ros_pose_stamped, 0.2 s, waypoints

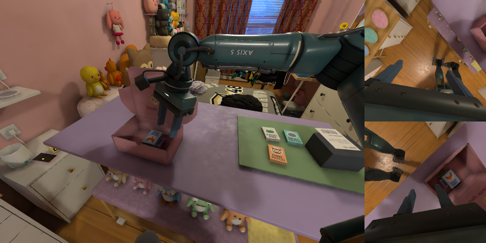R 438 -41 190, 2 24 -97, 87 48 14, 50. L 391 408 311, 0 0 -100, 0 -100 0, 110. Base. Head -12 36. Camera 115 -18 443, 79 -17 -59, -21 -98 0
right_pose: {position: {x: 0.4378, y: -0.0413, z: 0.1898}, orientation: {x: -0.499, y: -0.858, z: -0.110, w: 0.050}}
right_gripper: {position: 0.0498}
left_pose: {position: {x: 0.3908, y: 0.4077, z: 0.3113}, orientation: {x: -1.000, y: -0.001, z: 0.000, w: 0.001}}
left_gripper: {position: 0.1100}
base: {forward: 0.0000, left: 0.0000, turn_left: 0.000}
head: {pan: -0.209, tilt: 0.629}

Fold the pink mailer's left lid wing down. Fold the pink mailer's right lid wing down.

right_pose: {position: {x: 0.4380, y: -0.0414, z: 0.1897}, orientation: {x: -0.499, y: -0.858, z: -0.110, w: 0.050}}
left_pose: {position: {x: 0.3910, y: 0.4076, z: 0.3112}, orientation: {x: -1.000, y: -0.001, z: 0.000, w: 0.000}}
base: {forward: 0.0146, left: 0.0272, turn_left: -0.076}
head: {pan: -0.208, tilt: 0.629}
